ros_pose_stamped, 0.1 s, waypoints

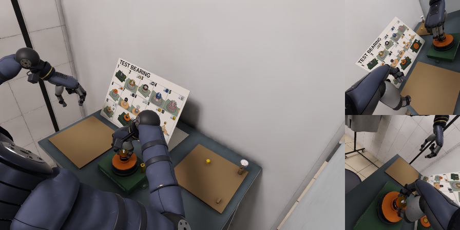R 441 -101 936, 0 0 -100, 12 99 0, 23, tips 12 28 123, 25 65 125, 6 66 125, -10 40 63, -21 39 57. L 484 196 1012, 0 0 -100, -77 63 0, 43, tips 15 -18 124, 24 -76 125, 7 -75 125, -10 -40 66, -21 -39 59. Base. Camera 20 -510 1568, 70 37 -62, 51 -86 6
right_pose: {position: {x: 0.4411, y: -0.1014, z: 0.9361}, orientation: {x: -0.060, y: -0.998, z: 0.002, w: 0.001}}
right_gripper: {position: 0.0228}
right_thumb: {thumb_x: 0.0117, thumb_y: 0.0275, thumb_z: 0.1234}
right_index: {index_x: 0.0246, index_y: 0.0651, index_z: 0.1253}
right_middle: {middle_x: 0.0060, middle_y: 0.0656, middle_z: 0.1251}
right_ring: {ring_x: -0.0095, ring_y: 0.0400, ring_z: 0.0629}
right_little: {little_x: -0.0212, little_y: 0.0390, little_z: 0.0567}
left_pose: {position: {x: 0.4843, y: 0.1959, z: 1.0119}, orientation: {x: -0.427, y: 0.904, z: -0.002, w: 0.001}}
left_gripper: {position: 0.0430}
left_thumb: {thumb_x: 0.0151, thumb_y: -0.0177, thumb_z: 0.1243}
left_index: {index_x: 0.0242, index_y: -0.0762, index_z: 0.1254}
left_middle: {middle_x: 0.0066, middle_y: -0.0753, middle_z: 0.1248}
left_ring: {ring_x: -0.0098, ring_y: -0.0401, ring_z: 0.0662}
left_little: {little_x: -0.0210, little_y: -0.0389, little_z: 0.0594}
base: {forward: 0.0000, left: 0.0000, turn_left: 0.000}

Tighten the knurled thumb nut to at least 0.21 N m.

right_pose: {position: {x: 0.4426, y: -0.1016, z: 0.9367}, orientation: {x: -0.255, y: -0.967, z: 0.000, w: 0.000}}
right_gripper: {position: 0.0081}
right_thumb: {thumb_x: 0.0189, thumb_y: 0.0551, thumb_z: 0.1130}
right_index: {index_x: 0.0215, index_y: 0.0488, index_z: 0.1197}
right_middle: {middle_x: 0.0054, middle_y: 0.0491, middle_z: 0.1183}
right_ring: {ring_x: -0.0096, ring_y: 0.0403, ring_z: 0.0606}
right_little: {little_x: -0.0202, little_y: 0.0398, little_z: 0.0553}
left_pose: {position: {x: 0.4848, y: 0.1959, z: 1.0120}, orientation: {x: -0.427, y: 0.904, z: -0.002, w: 0.001}}
left_gripper: {position: 0.0426}
left_thumb: {thumb_x: 0.0151, thumb_y: -0.0181, thumb_z: 0.1243}
left_index: {index_x: 0.0242, index_y: -0.0754, index_z: 0.1254}
left_middle: {middle_x: 0.0066, middle_y: -0.0754, middle_z: 0.1248}
left_ring: {ring_x: -0.0099, ring_y: -0.0401, ring_z: 0.0656}
left_little: {little_x: -0.0207, little_y: -0.0388, little_z: 0.0595}
base: {forward: -0.0003, left: 0.0000, turn_left: 0.000}
